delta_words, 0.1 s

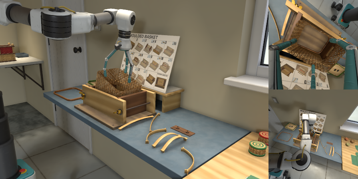R -74 281 1202, -12 98 14, -64 -18 74, 137, tips 0 -75 200, 65 37 199, -65 38 199. Base. Camera 483, 0 28 96, 100 0 0

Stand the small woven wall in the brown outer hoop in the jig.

R right 4 down 25 near 2 tipaway 3 tipleft 2 close 4t500501500i499500500m501500500 B500500500
